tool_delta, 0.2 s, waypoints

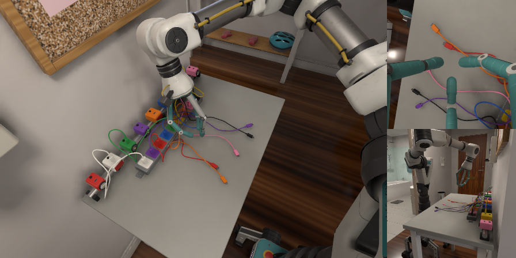R -11 517 396, 28 93 -22, -67 36 65, 26, tips 0 -20 200, 17 9 199, -17 10 199. Base. Camera 681, -3 79 62, 100 4 0

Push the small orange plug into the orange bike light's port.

R517459534519505506499i500500500m500500500 B500501500
